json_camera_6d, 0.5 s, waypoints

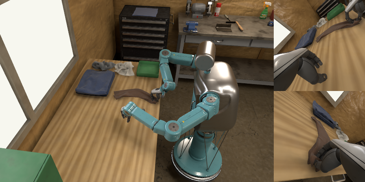R 148 74 1699, -1 77 64, -77 -42 49, 9, tips 16 39 121, 21 61 124, 4 64 124. L -71 192 1451, 0 77 64, 44 57 -69, 31, tips 15 -24 124, 21 -70 125, 4 -70 125. Base. Camera 1979, 1 -77 -64
{"right": {"position": [0.148, 0.074, 1.699], "rotation": [-0.640, 0.485, -0.596, -0.768, -0.415, 0.487], "gripper": 0.009, "thumb": [0.016, 0.039, 0.121], "index": [0.021, 0.061, 0.124], "middle": [0.004, 0.064, 0.124]}, "left": {"position": [-0.071, 0.192, 1.451], "rotation": [0.896, -0.281, 0.343, 0.444, 0.574, -0.688], "gripper": 0.031, "thumb": [0.015, -0.024, 0.124], "index": [0.021, -0.070, 0.125], "middle": [0.004, -0.070, 0.125]}, "base": [0.000, 0.000, 0.000]}

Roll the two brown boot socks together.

{"right": {"position": [0.149, 0.077, 1.701], "rotation": [-0.639, 0.487, -0.595, -0.769, -0.410, 0.491], "gripper": 0.013, "thumb": [0.015, 0.035, 0.124], "index": [0.021, 0.063, 0.125], "middle": [0.004, 0.063, 0.125]}, "left": {"position": [-0.071, 0.192, 1.451], "rotation": [0.896, -0.282, 0.343, 0.444, 0.574, -0.688], "gripper": 0.031, "thumb": [0.015, -0.024, 0.124], "index": [0.021, -0.070, 0.125], "middle": [0.004, -0.069, 0.125]}, "base": [0.000, 0.000, 0.000]}
